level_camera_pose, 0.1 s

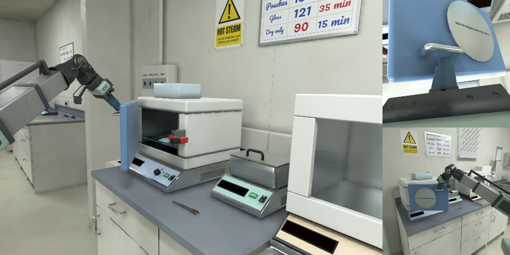R -295 78 1041, 52 68 51, -70 0 71, 0. Camera 1276, 0 15 99, 100 -2 0
R426519510552568551430500571000

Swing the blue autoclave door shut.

R437520511556563554431500572000
